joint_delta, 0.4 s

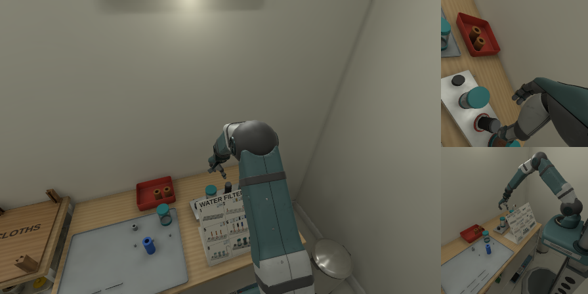R joints 6 42 94 15 -28, 668 -66 233, -10 -27 -96, 94 28 -18, 62, tips 15 8 124, 21 86 125, 4 85 125. Torso joints 756. Base. Camera 22 146 940, 74 -25 -62, -32 -95 0

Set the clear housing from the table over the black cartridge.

R412514446626094501t500499500i500500500m500500500 B500500500
